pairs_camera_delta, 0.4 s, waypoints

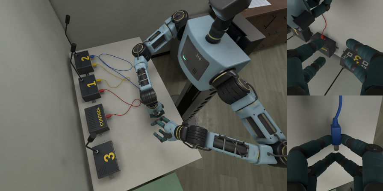R 84 108 877, 27 47 84, 94 -31 -13, 6, tips 18 -10 129, 19 12 131, -19 4 130, -19 -4 130. L 67 160 714, -60 4 80, 27 95 16, 34, tips 18 25 131, 19 -25 131, -19 -25 131, -19 25 131. Base. Camera 903, 3 -47 -88

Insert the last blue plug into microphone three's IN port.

R: position x=-78 y=+32 z=-33 rotation rx=-4.2 ry=+36.2 rz=+27.1 grip=-6 thumb thumb_x=+0 thumb_y=+37 thumb_z=-30 index index_x=+0 index_y=-50 index_z=-60 middle middle_x=+0 middle_y=-45 middle_z=-60 ring ring_x=+0 ring_y=+45 ring_z=-59 | L: position x=-2 y=+0 z=+3 rotation rx=-0.1 ry=+0.0 rz=+0.0 thumb thumb_x=+1 thumb_y=+0 thumb_z=+0 index index_x=+0 index_y=+0 index_z=+0 middle middle_x=+0 middle_y=+0 middle_z=+0 ring ring_x=+0 ring_y=+0 ring_z=+0 | base forward=+0 left=+0 turn_left=+0.0
